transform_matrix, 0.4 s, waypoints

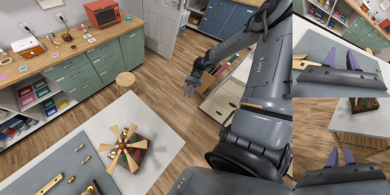R 267 -482 168, -27 67 -69, 93 37 0, 23. L 505 655 115, 85 -21 -49, 0 -92 39, 36. Base. Camera 209 -47 720, 37 -35 -86, -69 -72 0
right matrix: -0.257 0.928 -0.272 0.267 0.644 0.374 0.668 -0.482 0.721 -0.003 -0.693 0.168; gripper: 0.023
left matrix: 0.533 -0.003 0.846 0.505 0.329 -0.921 -0.210 0.655 0.780 0.390 -0.489 0.115; gripper: 0.036
base: 0.000 0.000 0.000

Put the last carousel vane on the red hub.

right matrix: -0.257 0.927 -0.272 0.267 0.644 0.374 0.667 -0.482 0.721 -0.004 -0.693 0.167
left matrix: 0.482 0.113 0.869 0.454 0.338 -0.939 -0.065 0.745 0.808 0.325 -0.491 0.102
